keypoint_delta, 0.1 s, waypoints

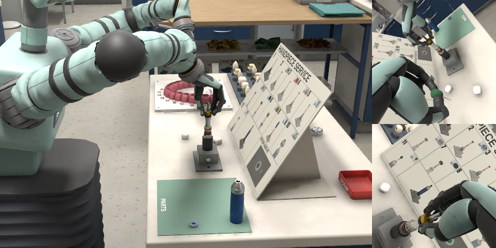R 55 495 1203, -1 100 0, 92 1 39, 14, tips 13 26 105, 20 52 106, 5 53 105. L 2 458 1412, 0 100 0, -40 0 92, 3, tips 15 -27 90, 16 -48 92, 5 -38 54. Base. Camera 642, 0 40 91, 100 0 0

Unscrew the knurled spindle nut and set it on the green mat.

R500500499495500520509499486t500496500i500502499m500504500 L500500501502500495498500504t500497499i500504498m500501501 B500500500
